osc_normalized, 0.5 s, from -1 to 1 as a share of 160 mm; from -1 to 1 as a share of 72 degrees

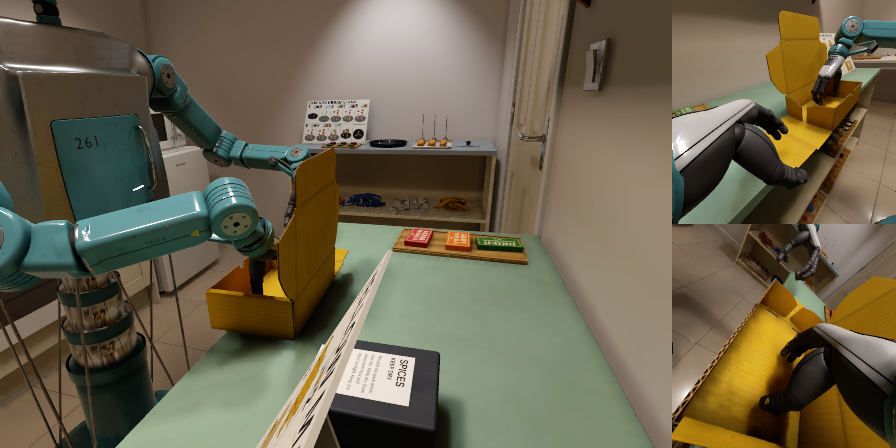R 494 -42 817, -1 0 -100, 18 98 0, 69, tips 15 5 124, 21 89 125, 4 89 125. L 419 254 855, -17 -60 -78, -87 46 -17, 62, tips 15 -8 125, 21 -85 125, 4 -85 125. Base. Camera 787 -606 1162, -28 90 -32, 96 29 -3

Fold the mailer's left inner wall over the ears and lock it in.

[-0.003, 0.003, -0.112, 0.000, 0.000, 0.000, -0.46, 0.000, 0.000, 0.000, 0.000, 0.000, 0.000, -0.004, 0.008, 0.002, -0.318, 0.480, -0.286, 0.308, -0.296, -0.260, -0.29, 0.000, 0.000, 0.000, 0.000, 0.000, 0.000, 0.000, 0.000, 0.000, 0.000, 0.000, 0.000]
